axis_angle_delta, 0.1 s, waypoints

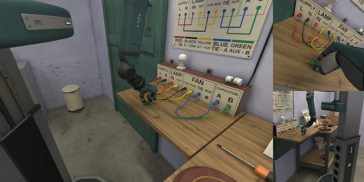R 404 241 15, -6 17 -98, 95 31 0, 1, tips 16 33 124, 16 57 125, 6 43 72. Base. Camera 339 -325 368, 2 89 -45, 100 -3 -2

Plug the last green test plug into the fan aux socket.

position: 0.2 -0.1 1.8; rotation: 0.42 0.33 -0.85 0.4; gripper: 0.0; thumb: 0.2 1.5 -0.5; index: 0.3 -1.7 -0.7; middle: 0.0 0.0 -0.5
base: 0.0 0.0 0.0
